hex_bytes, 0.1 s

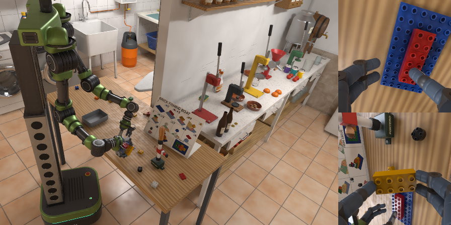R -125 1114 1131, 52 75 41, -47 65 -60, 57, tips 0 -36 145, 12 38 146, -12 38 146. L -173 1210 1349, 0 100 0, -57 0 -82, 43, tips 0 31 145, 12 -30 146, -12 -30 146. Base. Camera 1259, 7 58 81, 99 -12 0

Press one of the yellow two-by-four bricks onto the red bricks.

800800800800800800AA48008008008008008008008008008077F37DB7F881C7F266F8008528028007B18008007B2800800800800
